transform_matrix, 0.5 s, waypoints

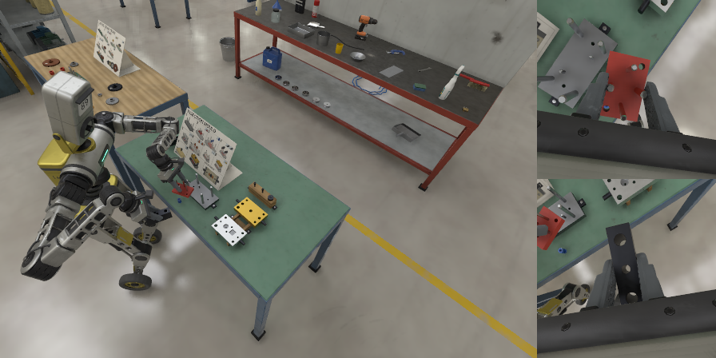R 394 -291 1160, 45 21 -87, 42 -91 0, 26. L 432 -58 1050, 40 -16 -90, -37 -93 0, 43. Base. Camera 735 -888 2108, 8 63 -77, 100 -5 7
right matrix: 0.784 0.423 0.454 0.394 0.365 -0.906 0.214 -0.291 0.502 -0.002 -0.865 1.160; gripper: 0.026
left matrix: 0.836 -0.374 0.402 0.432 -0.336 -0.927 -0.163 -0.058 0.434 0.001 -0.901 1.050; gripper: 0.043
base: 0.000 0.000 0.000

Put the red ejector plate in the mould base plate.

right matrix: 0.783 0.423 0.457 0.393 0.364 -0.906 0.214 -0.291 0.504 -0.001 -0.863 1.163; gripper: 0.014
left matrix: 0.672 -0.664 0.329 0.479 -0.597 -0.748 -0.290 0.018 0.439 -0.002 -0.899 1.033; gripper: 0.032
